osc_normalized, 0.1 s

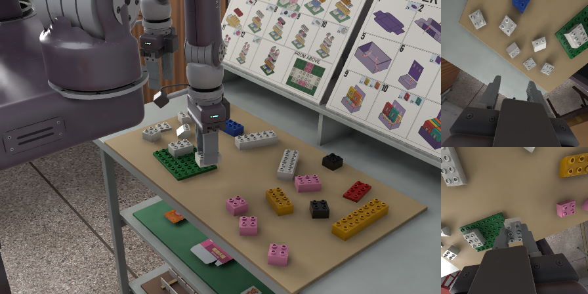R 351 -31 69, 0 -1 -100, -30 -95 1, 30. L 428 258 120, 0 0 -100, -88 -48 0, 57. Base. Camera -222 -811 639, 53 68 -50, 79 -62 -1

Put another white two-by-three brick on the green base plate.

[-0.001, 0.093, -0.029, 0.004, -0.007, 0.077, 1.00, 0.000, 0.000, 0.000, 0.000, 0.000, 0.000, -0.22, 0.000, 0.000, 0.000]
